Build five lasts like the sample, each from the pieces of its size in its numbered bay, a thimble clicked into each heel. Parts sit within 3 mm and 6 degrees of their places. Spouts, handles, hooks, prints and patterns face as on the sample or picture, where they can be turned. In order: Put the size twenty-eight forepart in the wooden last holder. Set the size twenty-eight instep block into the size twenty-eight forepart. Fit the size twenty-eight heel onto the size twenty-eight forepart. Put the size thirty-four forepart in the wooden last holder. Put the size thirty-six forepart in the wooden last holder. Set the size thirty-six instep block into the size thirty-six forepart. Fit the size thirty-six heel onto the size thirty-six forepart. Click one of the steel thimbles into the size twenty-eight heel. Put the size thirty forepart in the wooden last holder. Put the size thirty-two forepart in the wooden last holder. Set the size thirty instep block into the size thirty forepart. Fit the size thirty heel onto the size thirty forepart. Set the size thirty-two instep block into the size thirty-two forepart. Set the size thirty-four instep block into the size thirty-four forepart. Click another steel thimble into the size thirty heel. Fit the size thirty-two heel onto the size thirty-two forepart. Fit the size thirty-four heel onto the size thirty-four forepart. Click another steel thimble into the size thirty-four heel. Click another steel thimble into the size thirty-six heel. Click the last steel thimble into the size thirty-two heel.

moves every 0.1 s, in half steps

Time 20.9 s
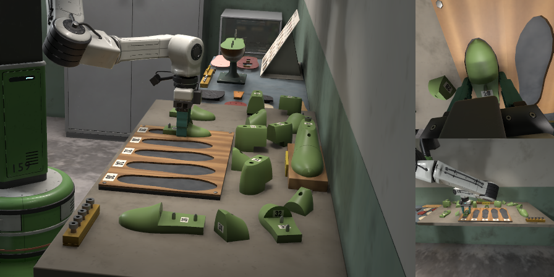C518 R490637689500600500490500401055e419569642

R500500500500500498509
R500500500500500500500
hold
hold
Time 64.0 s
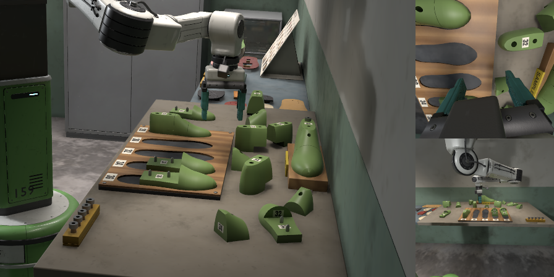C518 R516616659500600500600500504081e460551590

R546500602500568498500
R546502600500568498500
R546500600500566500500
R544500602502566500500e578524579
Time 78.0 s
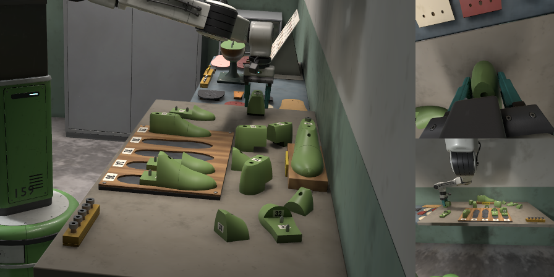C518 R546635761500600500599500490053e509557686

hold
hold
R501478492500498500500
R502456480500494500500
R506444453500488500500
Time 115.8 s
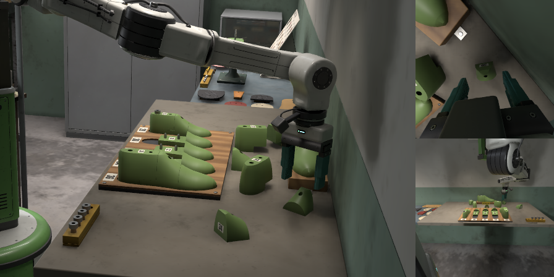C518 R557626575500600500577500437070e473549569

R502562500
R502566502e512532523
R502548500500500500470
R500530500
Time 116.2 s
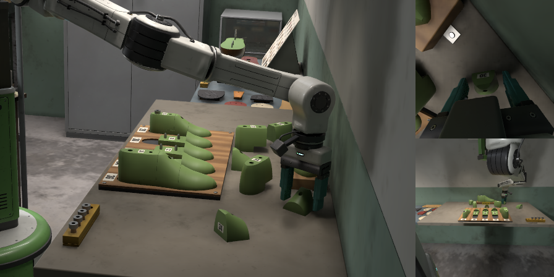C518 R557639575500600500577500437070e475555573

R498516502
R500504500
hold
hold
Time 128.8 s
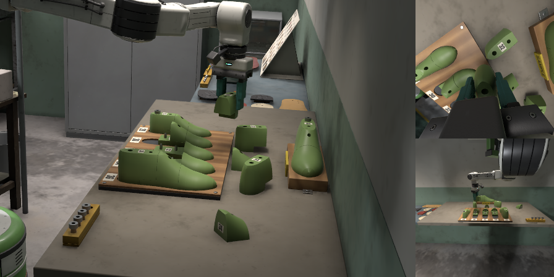C518 R518610666500600501593500463043e464546601

R432490503500428500500e490492461
R432490503500428500500e488492461
R430490505500428500500e491490469
R430490505498428502500
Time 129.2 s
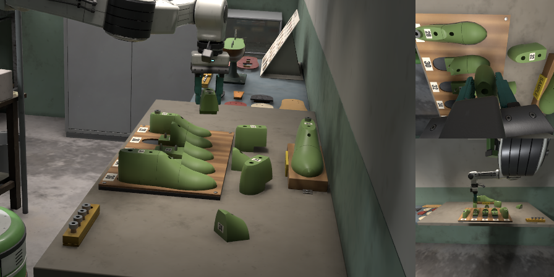C518 R504609667501600500599499516043e461545592

R432490503500428502500
R432494505500428500500
R432498503500428500500e492490479
R430502505500428500500e492492481
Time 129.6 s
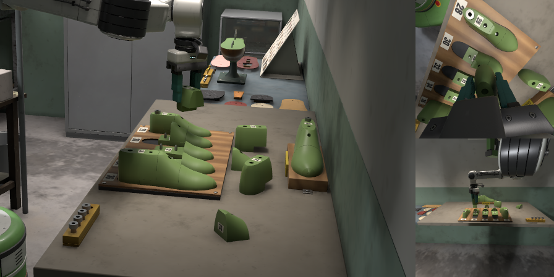C518 R489608667500600500577500564043e459543587

R432506503500428502500e492498483
R430516505500428502500e495500490
R432526503500430500500
R438544502500434500500
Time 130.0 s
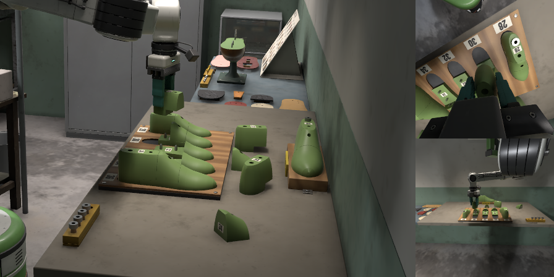C518 R474612668500600500534500594043e458543584

R446562503500444502500
R464564503500464500500
R482554502500482500500
R494530501
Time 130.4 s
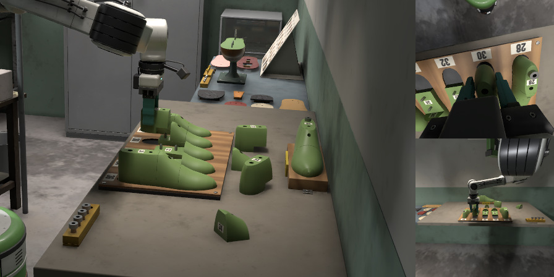C518 R468625668499600500510500599043e457551584

R498510500
hold
hold
R506508499
R512518499
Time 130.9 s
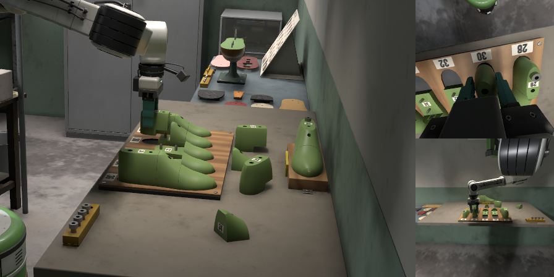C518 R468626668499600500511500599043e457552584

R510524499
R504522502502498500500
R500522500
R502520500500500498500
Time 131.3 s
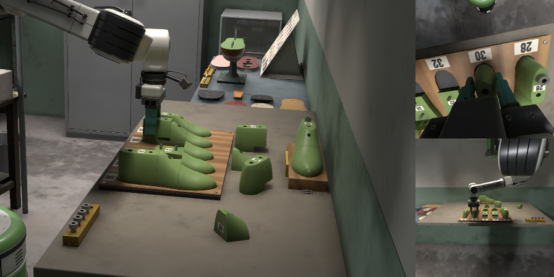C518 R470631668499600501510499600043e456555585

R500516500
Re502498502
hold
hold
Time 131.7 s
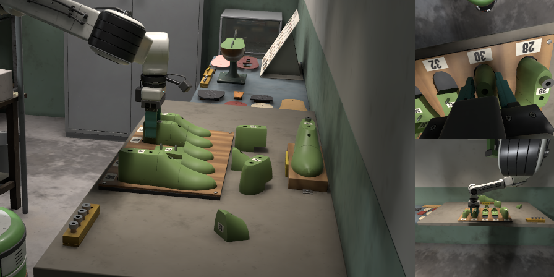C518 R470632668500600500510500600043e456555585

R498502498500500502510
R498500498500500502509
hold
hold
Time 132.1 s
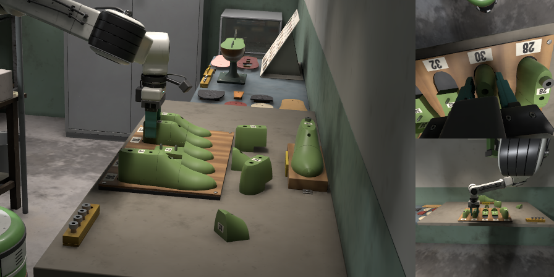C518 R470633668499600500510500600049e456555585

R500500500
hold
hold
hold
R500476500
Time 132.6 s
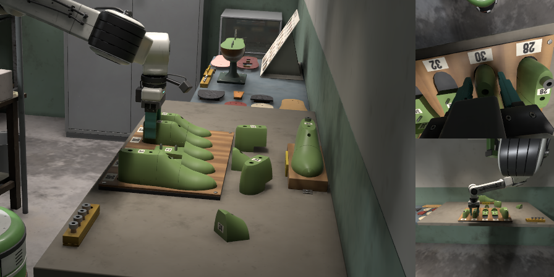C518 R470633668499600501510500600052e456555585

R502452500
R511434493
R527428483500500500522
R551438469
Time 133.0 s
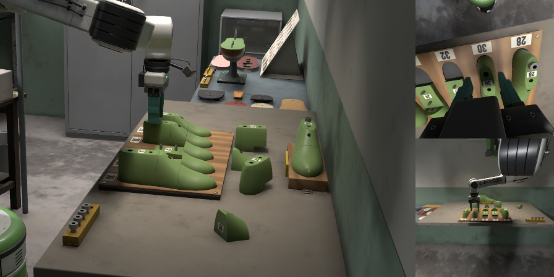C518 R473620666500600501510499600052e457548583

R574458457e494460476
R589478447e494470482
R595492445e495480486
R595504445500498498500
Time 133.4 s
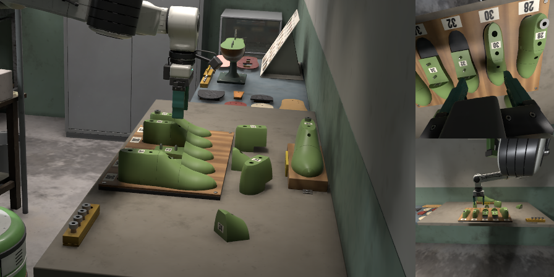C518 R490614656499600501510499600074e456541579

R595508445
R593512445
R593516445
R591522445e510506519
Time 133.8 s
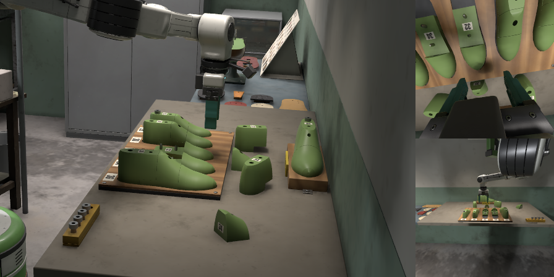C518 R511617644500600501509499600074e456543580

R586528450498498498500
R567534461
R542536476
R521522488
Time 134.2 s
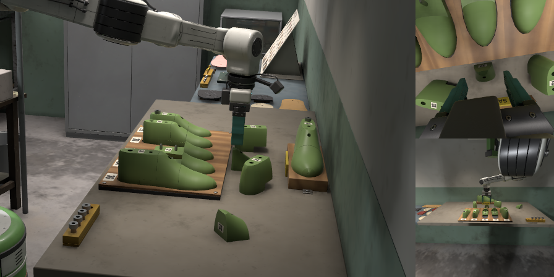C518 R525624636500600500508500600074e458546585

hold
hold
hold
R498518502
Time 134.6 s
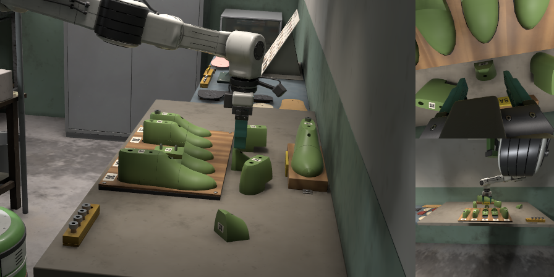C518 R526625635500600500508500600074e458547586

R498536502
R500544502
R500542500e501520512
R500544500e499520510
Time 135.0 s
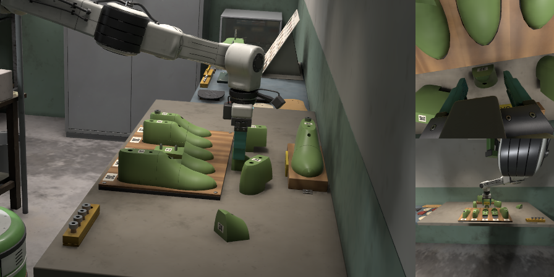C518 R526633636500600500508500600074e458551588

R500542498500500500470e499522510
R498532500e499518508
R500516500
hold
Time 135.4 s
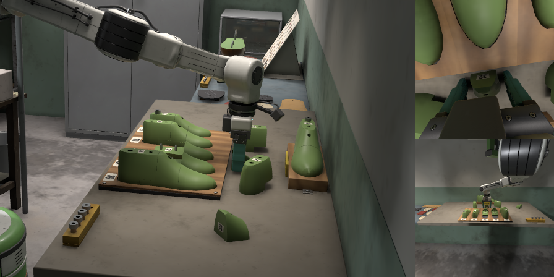C518 R526640635500600500508500600074e458555590

hold
hold
hold
hold
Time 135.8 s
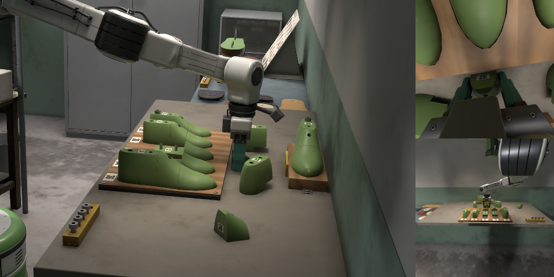C518 R526640635500600500508500600056e458555590

hold
R498478500500500500490
R492454503
R476432504
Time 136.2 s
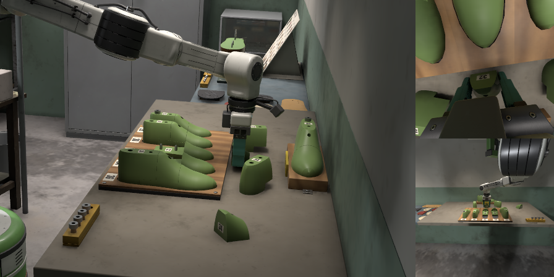C518 R526636636500600500508500600056e458553588

R457424508500502500500e490454457
R433432513e481456448
R413450516e475468446
R401472518500502502500e471484449
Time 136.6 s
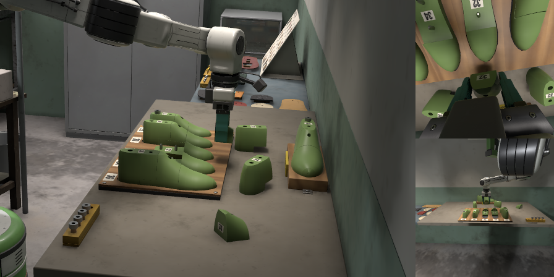C518 R512622638501600500509500600056e454544577

R397488520e474494458
R397500520500502502500e474504464
R401510518e477508470
R425524513500502502500
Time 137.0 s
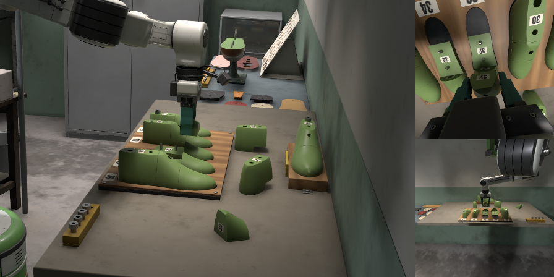C518 R491621642501600500510500599056e449544569

R453530511
R476520506
hold
hold
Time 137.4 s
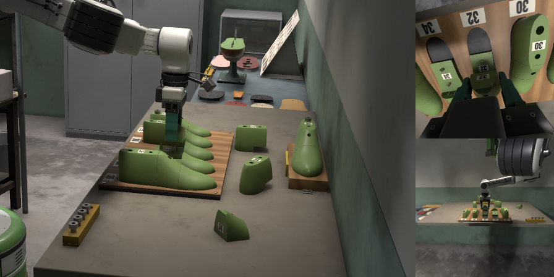C518 R485625643500600500511500599056e447547568

hold
R500500500
hold
R500502498
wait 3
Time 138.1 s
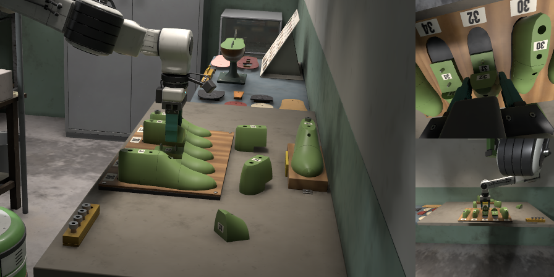C518 R485626643500600500511500599056e447548568

R502514500
R504528500
R504530500500502498500
R502524500
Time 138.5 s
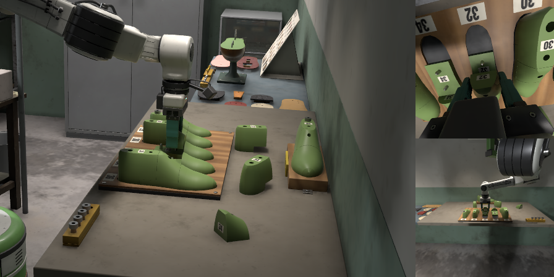C518 R485630643500600500512500599056e447551569

R502522500500500500500
R500520498
R500514498
hold
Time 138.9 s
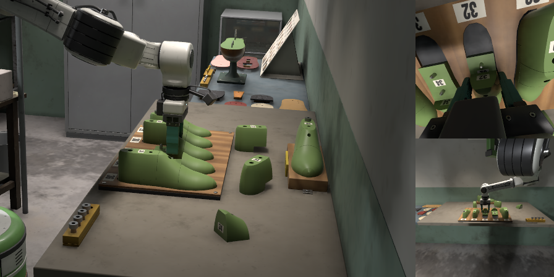C518 R486634643500600500512500599056e447553569

hold
R498504500500500500510
R498502500500500500509
hold
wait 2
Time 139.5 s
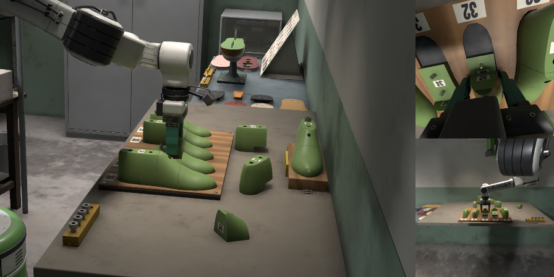C518 R485634643500600500512500599065e447553569

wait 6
R500498500
hold
hold
hold
R500478498
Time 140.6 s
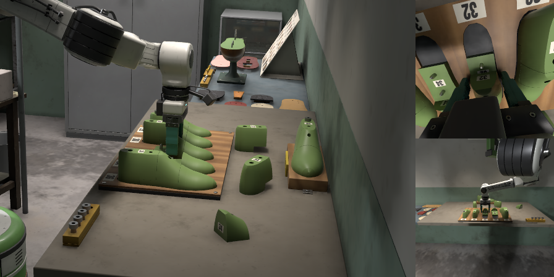C518 R485634643500600500512500599065e447553569

R502452496500502500500
R505426487500510500500e498452484
R508410475500518500513
R512408455500532500500
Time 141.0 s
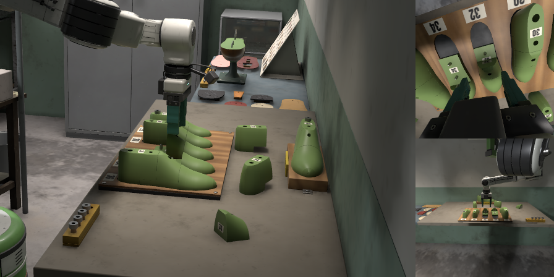C518 R487617639501600500521500598065e446544565

R518420436500546502500
R524442417500558502500
R529462407500568500500e455476454
R530482399500572500500e456484458
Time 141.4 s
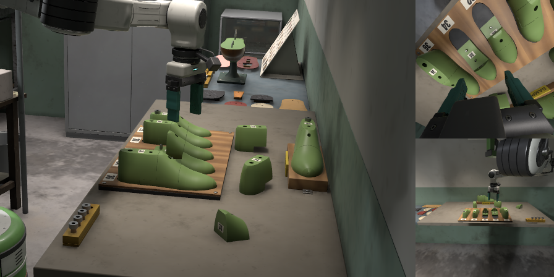C518 R492606620500600500562500578078e438537556

R530496397500574500500e459496466
R530506397500574500500e463508471
R530514397500574500500e465510475
R530520397500572500500e472516481
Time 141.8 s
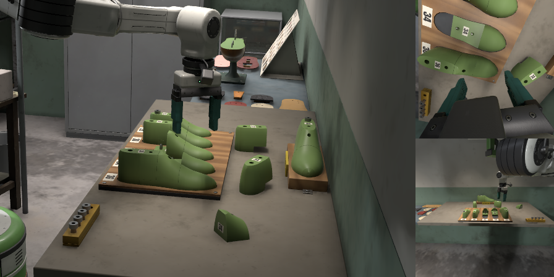C518 R499608598500600501594500534078e430538549

R532514396498572500500e479510486
R530518397498574500500e483514490
R530516397500574500500e489510493
R530518397500572500500
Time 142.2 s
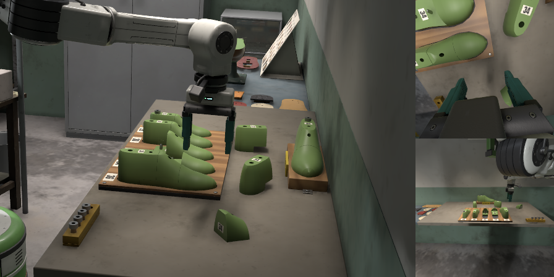C518 R506612576500600501598500480078e426541547

R530518397498572500500
R530520399498572498500
R530522399500572498500e515514511
R529528401500570500500e522514518
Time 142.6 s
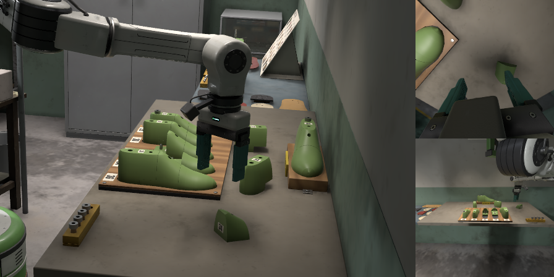C518 R513616554500600501573501432078e427544548

R527530407498566500500e526516524
R521536430498552500500
R516534454498534498500
R508522479498516498500
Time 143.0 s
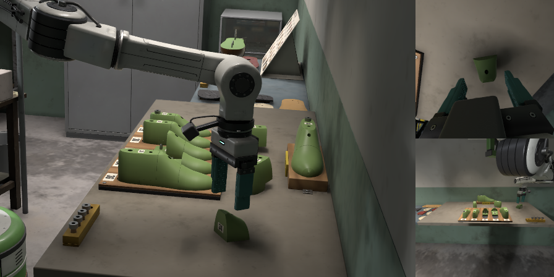C518 R517624540500600500546500411078e433548553

R503508494
hold
hold
R500518500
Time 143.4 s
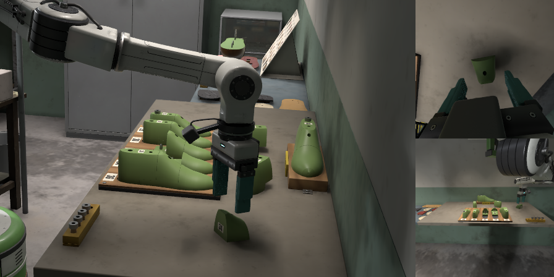C518 R517624540500600500546500411078e433549554

R502538500
R502548500
R500546500
R500544500
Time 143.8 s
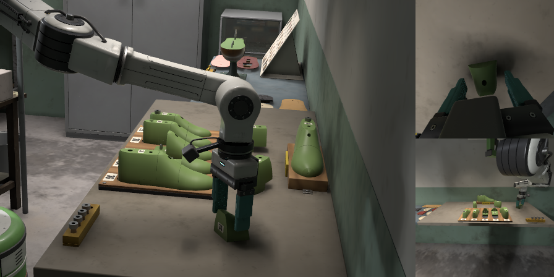C518 R517634540500600500546500411078e435554557

R500544500500500500470
R500530500
R498516500
Re504494500
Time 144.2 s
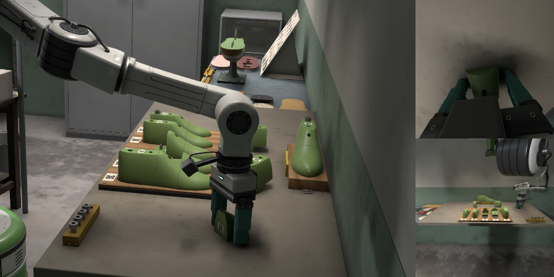C518 R517640540500600500546500411077e436558559

hold
hold
R500500502
hold
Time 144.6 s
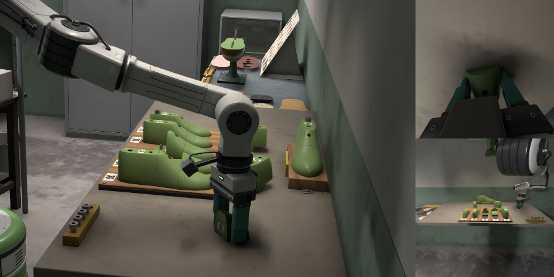C518 R517640540500600500546500411060e437557559

hold
R498480504500500500490
R495458513500502500500
R485438532500508500500
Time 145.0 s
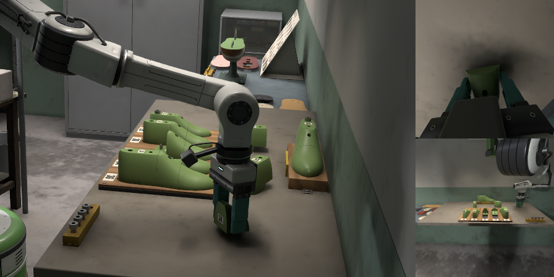C518 R517634542500600500545499411060e435555557

R477432556500512500500
R469438573500514500500e460470460
R464450586502518500500e465474467
R461460592502520502500e472482477
